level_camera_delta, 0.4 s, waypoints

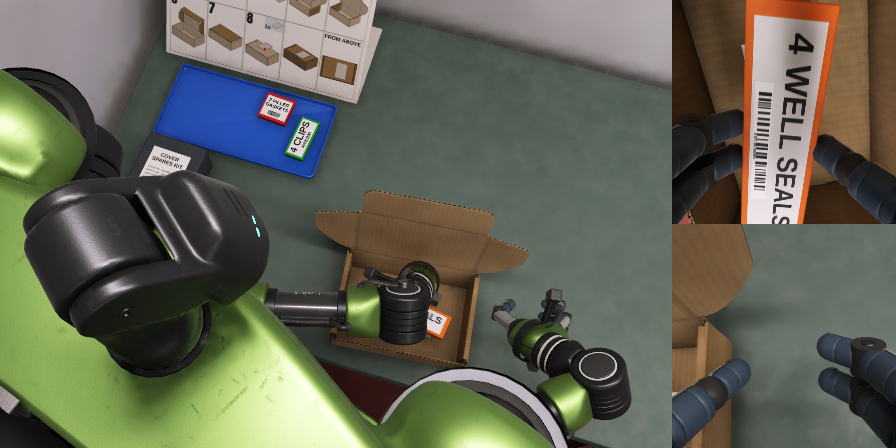R 318 1216 309, 11 79 61, 98 1 -19, 40, tips 0 -29 145, 12 28 147, -12 28 147. L 126 1275 327, 0 100 0, 44 0 90, 37, tips 0 25 144, 12 -29 146, -12 -29 146. Base. Camera 2218, 0 94 35, 100 0 0

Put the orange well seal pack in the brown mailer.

R499500500500501500499t500500500i500500500m500500500 L500510501500500499486t500489497i500509498m500510498 B500500500
